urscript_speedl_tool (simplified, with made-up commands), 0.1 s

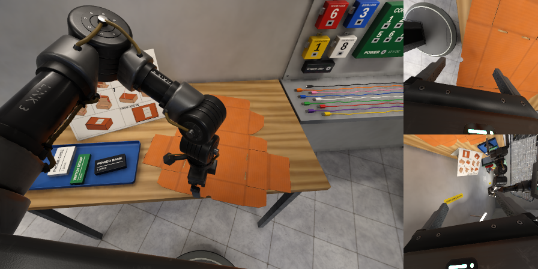R 465 287 303, -90 22 37, -37 5 -93, 110. L -2 581 272, 1 100 7, 22 -7 97, 110. Base. Head 7 53. Camera 696, 0 79 61, 100 0 0

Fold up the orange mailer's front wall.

right: speedl(in_tool([0.188, -0.065, 0.282, -0.18, 0.06, -0.13]), a=5)
right: rq_move(0)
left: speedl(in_tool([0.000, 0.000, 0.000, 0.00, 0.00, 0.00]), a=5)
left: rq_move(0)
set_base([0.000, 0.000, 0.00])
set_head([0.00, 0.00])
